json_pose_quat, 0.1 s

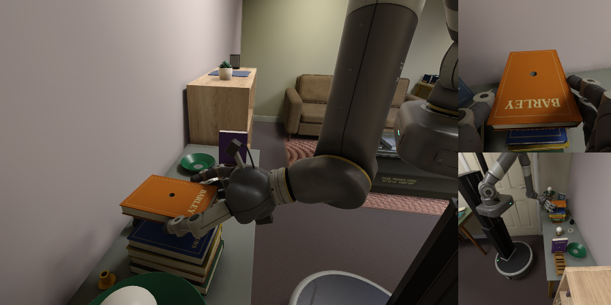R 490 407 209, 86 25 -45, 24 -97 -9, 104, tips 0 -65 176, 30 59 178, 0 62 178, -30 94 177. Base. Camera 248 660 510, 47 -75 -46, -85 -53 2
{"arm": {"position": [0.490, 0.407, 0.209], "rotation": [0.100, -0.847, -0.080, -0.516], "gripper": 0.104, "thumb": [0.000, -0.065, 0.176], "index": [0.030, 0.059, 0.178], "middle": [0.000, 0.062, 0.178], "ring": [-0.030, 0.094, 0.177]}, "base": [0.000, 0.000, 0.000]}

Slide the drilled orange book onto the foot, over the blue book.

{"arm": {"position": [0.491, 0.407, 0.202], "rotation": [0.104, -0.844, -0.082, -0.520], "gripper": 0.089, "thumb": [0.000, -0.032, 0.174], "index": [0.030, 0.032, 0.176], "middle": [0.000, 0.033, 0.176]}}
